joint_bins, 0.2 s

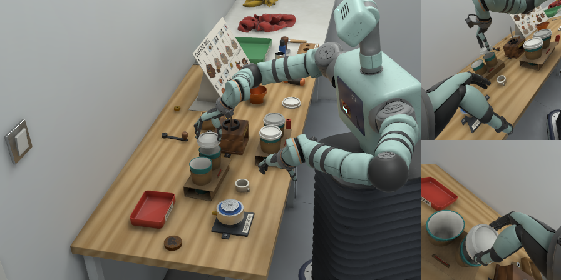R joints 68 46 -46 111 90 -138 147, 546 -157 163, 7 10 -99, 83 -56 0, 65, tips 13 4 105, 18 82 106, 3 81 106. L joints 87 82 -82 133 101 -40 42, 386 116 161, -24 -24 -94, -71 71 0, 81, tips 12 11 103, 18 -89 104, 3 -90 105. Torso joints 218. Base. Camera 826 1443 1182, -15 -83 -54, -97 21 -6

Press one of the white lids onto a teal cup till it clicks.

121 126 127 128 117 134 123 158 128 128 128 128 128 128 128 128 128 128 128 128 128 128 128 128 255 128 128 128 128 128 128 128 128 128 128 128 128 128
